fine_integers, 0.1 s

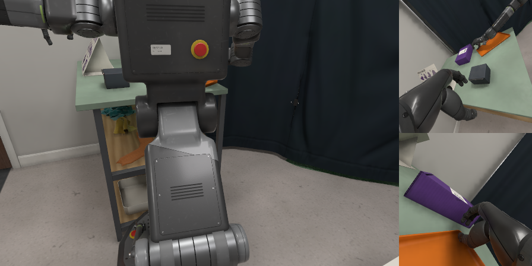R 707 -104 850, 63 0 -78, 78 1 63, 24, tips 15 27 125, 24 66 125, 7 67 125, -10 40 66, -22 39 60. L 388 409 1052, 13 -13 -98, -69 70 -18, 70, tips 15 -5 125, 24 -89 125, 6 -89 126, -10 -40 66, -21 -39 60. Base. Camera -722 87 1148, 87 -21 -44, -22 -98 2
70718,-10405,85048,18206,18313,6496,2426,1458,2711,12454,2386,6601,12524,668,6672,12493,-987,4024,6599,-2157,3913,5992,38792,40868,105221,-11615,28317,-2535,6956,1490,-453,12462,2367,-8912,12516,619,-8907,12555,-979,-3985,6586,-2128,-3884,5960,0,0,0

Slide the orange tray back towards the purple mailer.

71541,-13103,85061,18261,18019,6623,2497,1440,2624,12467,2385,6605,12522,666,6676,12490,-1007,4018,6583,-2114,3908,5981,38786,40877,105218,-11615,28312,-2536,6958,1495,-461,12464,2366,-8928,12515,618,-8923,12557,-983,-3976,6582,-2063,-3893,5901,16,7,2
